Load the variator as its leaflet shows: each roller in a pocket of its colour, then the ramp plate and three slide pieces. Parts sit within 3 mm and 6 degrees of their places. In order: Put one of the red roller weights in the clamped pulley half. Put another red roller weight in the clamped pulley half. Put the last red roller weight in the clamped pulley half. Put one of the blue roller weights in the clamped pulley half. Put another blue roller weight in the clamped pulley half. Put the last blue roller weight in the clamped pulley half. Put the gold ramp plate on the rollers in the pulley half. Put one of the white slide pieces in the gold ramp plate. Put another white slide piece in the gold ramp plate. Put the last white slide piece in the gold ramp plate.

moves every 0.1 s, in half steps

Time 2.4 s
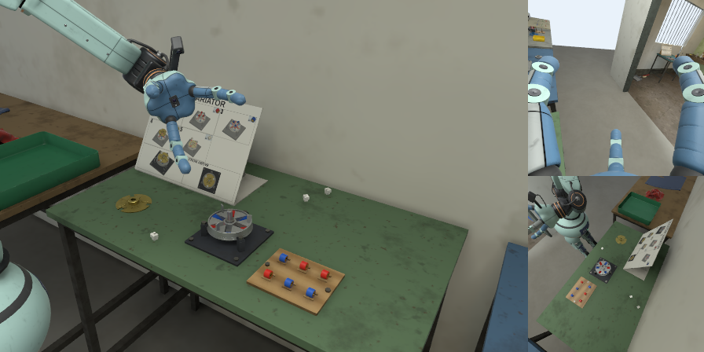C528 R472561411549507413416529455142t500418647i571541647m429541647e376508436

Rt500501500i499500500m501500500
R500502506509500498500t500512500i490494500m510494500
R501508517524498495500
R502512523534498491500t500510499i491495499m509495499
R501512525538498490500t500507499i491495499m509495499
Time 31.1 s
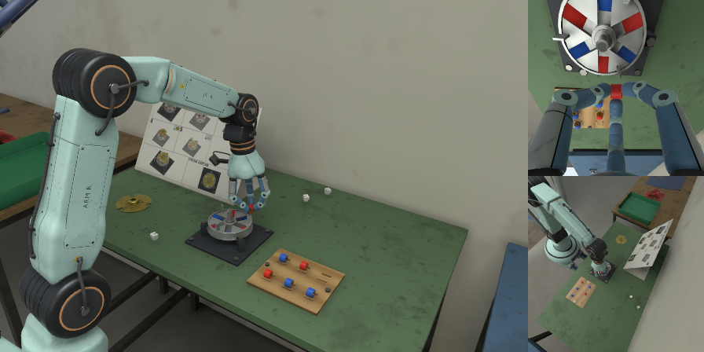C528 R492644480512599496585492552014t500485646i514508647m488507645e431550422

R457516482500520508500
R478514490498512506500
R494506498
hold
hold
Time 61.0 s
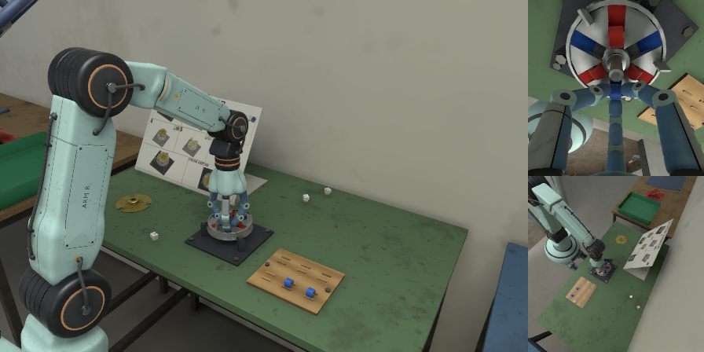C528 R479653474499599489585495447015t500484646i514508646m487507646e430549422

R500508500
R500504500
hold
R500500500
hold
Rt500502499i498498499m500499500
Rt500501500i499499500m500499500
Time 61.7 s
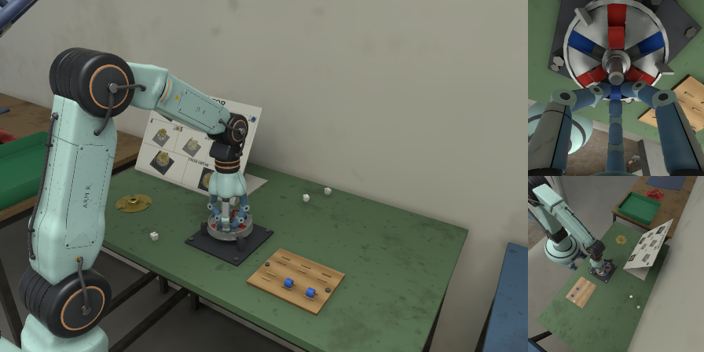C528 R479654474499599489585495447015t500484646i514508646m487507646e431550422

Rt500499500i501501500m499501500
Rt500497500i503501500m497502500
hold
hold
Ri501501500m498502500
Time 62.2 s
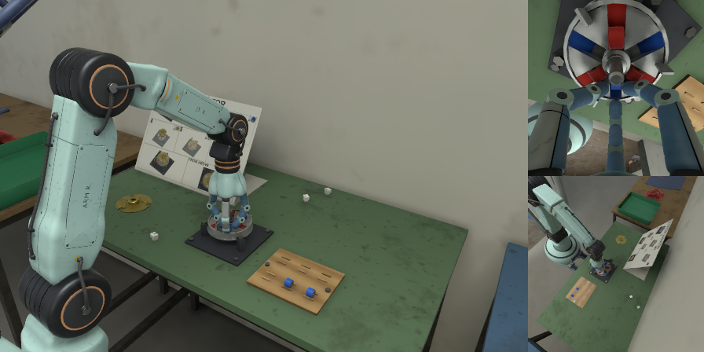C528 R479654474499599489585495447021t500481646i517509647m485508646e431550422

Ri501501500m498501500
Rm498501500
hold
hold
hold
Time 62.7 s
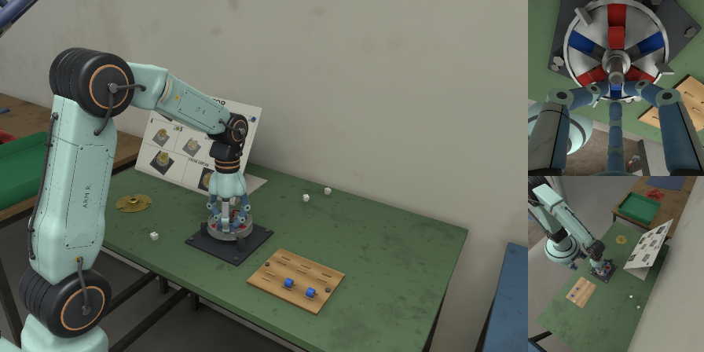C528 R479654474499599489585495447023t500481646i517510647m483510646e431550422

R501480498502498499500t500497500i502502500m498502500
R505462491505496497500
R520464466512488493500
R538476440519480491500t500499501
R548490426522478488500
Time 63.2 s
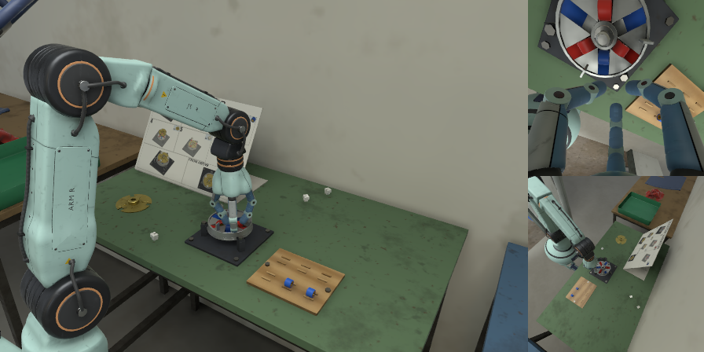C528 R485647466505600501590496456029t500478646i519511647m481511646e424547414

R551498421523476484500
R552504419521476483500
R553508422519476483500
R555512424520476481500
R553516423519476478500
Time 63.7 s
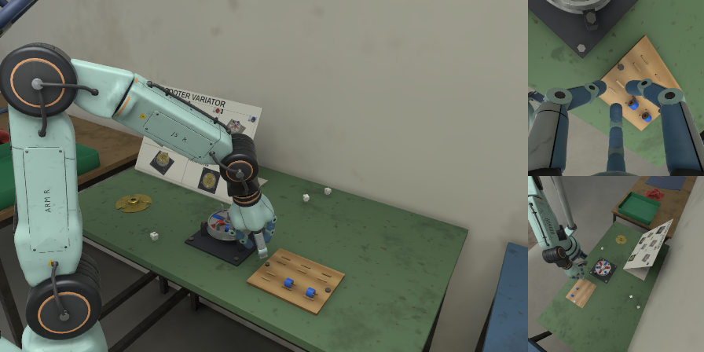C528 R500649445517595525596489475029t500477647i519511647m481511646e416545410

R554520426517476478500
R553524432517478478500
R548530447516480480500
R536530467511484484500
R519520485505492491500
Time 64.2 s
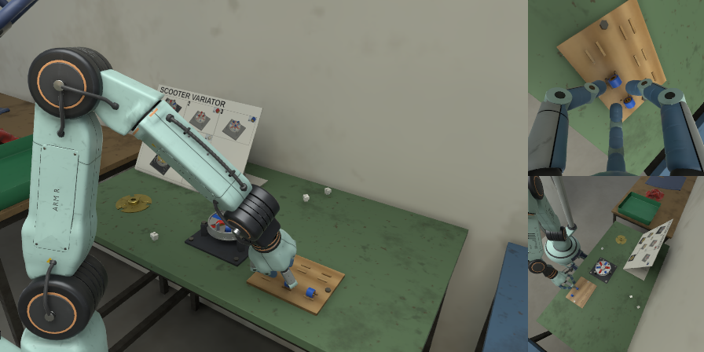C528 R512656432526587543597476490029t500477647i519511647m481511646e427547413

hold
hold
hold
R504512507
R507524512
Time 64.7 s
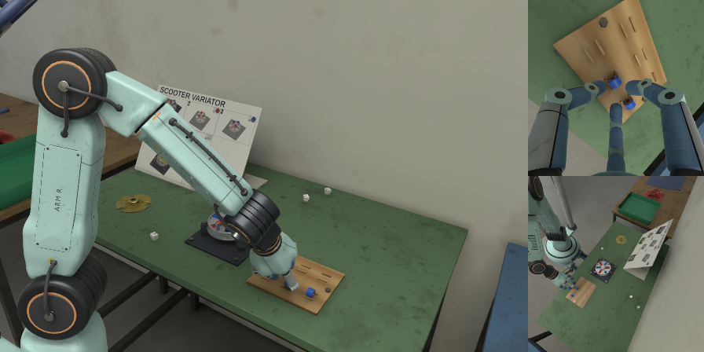C528 R513658433527586542596475490029t500477647i519511647m481511646e429547413

R508528515
R508526515
R507522512
R506518510
R505512505
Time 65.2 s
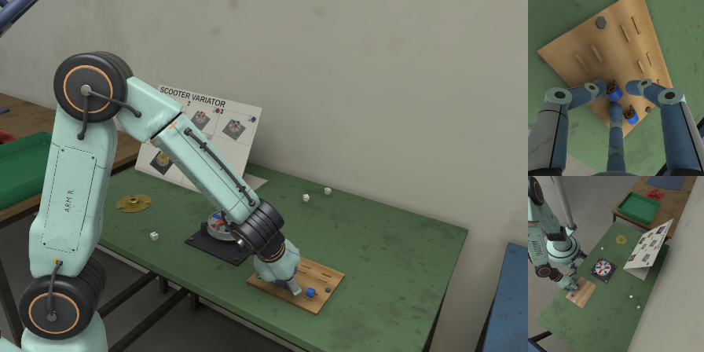C528 R515664436527587542596475490029t500477647i519511647m481511646e435549414

R503508503
hold
hold
hold
Rt500512500i490494500m509495501
hold
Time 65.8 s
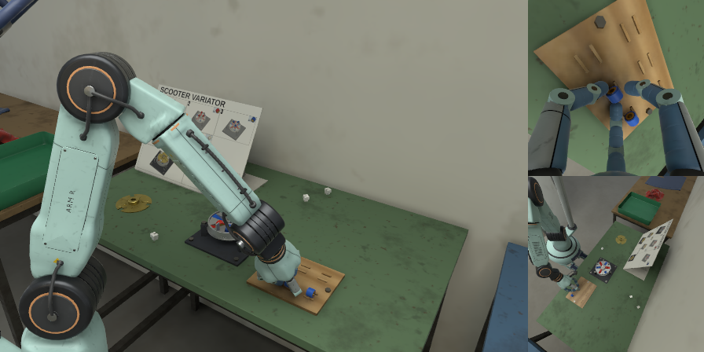C528 R515665436527586542596475490019t500484647i515509647m484510647e436549414

Rt500506500i493496500m509494500
Rt500502499m502498499
Rt500505497i496498497m506495496
Rt500506497
hold
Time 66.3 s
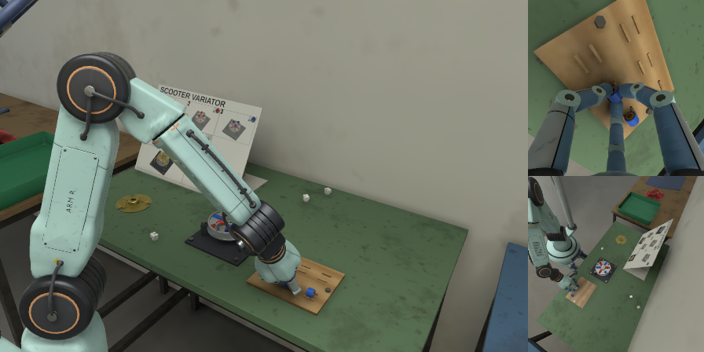C528 R515665436527586542596475490013t500486647i512507646m486509647e436549414

Rm505495497
hold
hold
R499482504500502500500
R495464511497506503500
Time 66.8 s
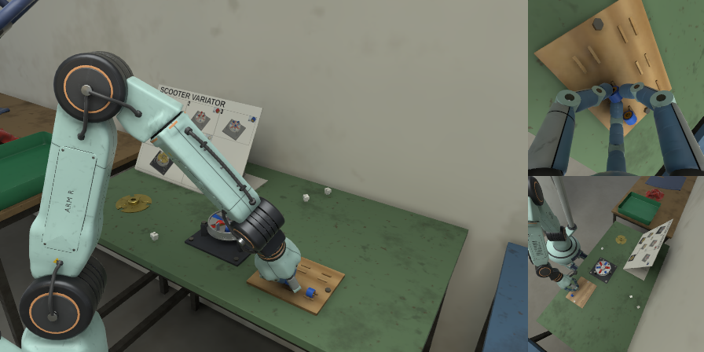C528 R515662437527587542596475489013t500486647i511507646m486509647e435549414

R482454534493512509500
R471452558492516514500i498499499m505494497
R462450577491520518500
R457454586488524520500
R456460591487524517500
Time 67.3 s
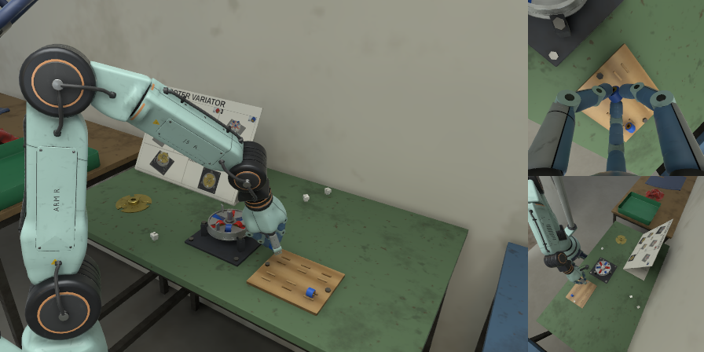C528 R506650454521594528596486474013t500486647i511507646m486509647e422546413

R455464593487524517500
R454470595487526517500
R454478595487526517500
R455486593487526515500
R457496588488524513500
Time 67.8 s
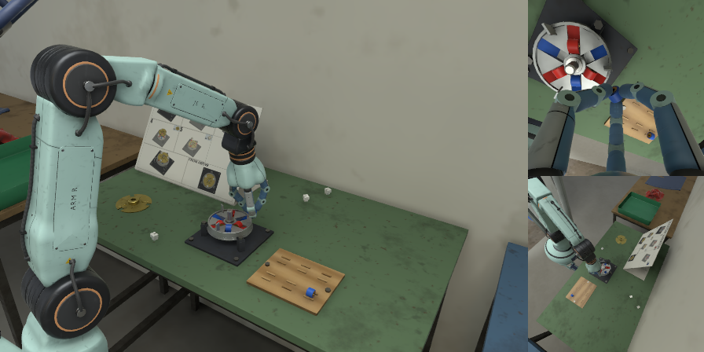C528 R493643479513599511588494454013t500486647i511507646m486509647e426547416

R465508571491520510500
R476518549493514509500
R487514523496508505500
hold
R500500500
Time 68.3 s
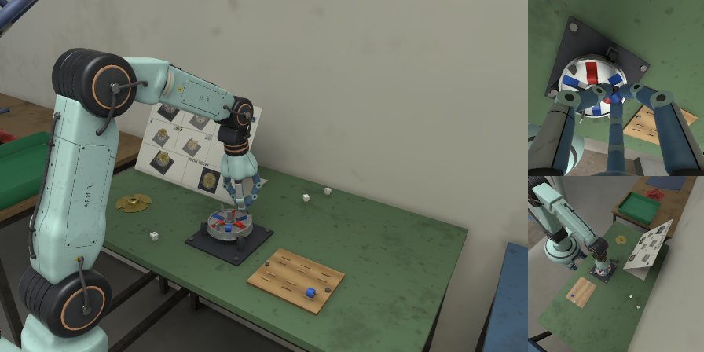C528 R488646488509599505584495446013t500486647i511507646m486509647e431550423

hold
R500502500
R496510501498498499500
R495520503497498497500
R498526501497500497500
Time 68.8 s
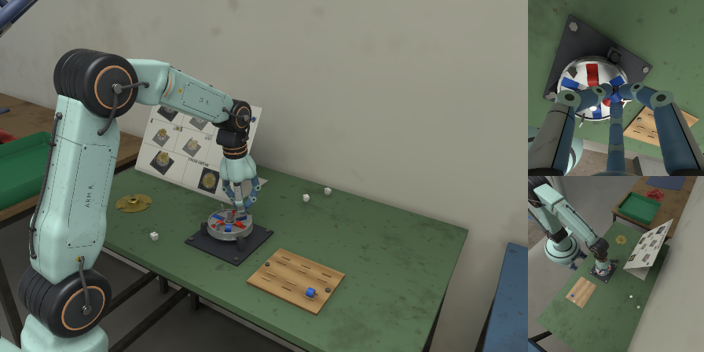C528 R488649489510599503584493447013t500486647i511507646m486509647e432550424

R500524500
R502520501
R504518501
R502514501
R500510500
